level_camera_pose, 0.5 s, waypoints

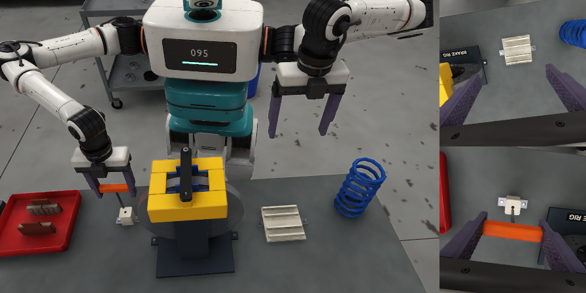R -292 702 484, 0 100 0, 100 0 3, 83. L 178 474 498, 0 100 0, 100 0 7, 108. Base. Camera 1641, 0 73 69, 100 0 0
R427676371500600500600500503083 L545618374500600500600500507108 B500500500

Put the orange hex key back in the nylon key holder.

R427678371500600500600500507073 L545618375500600500600500507108
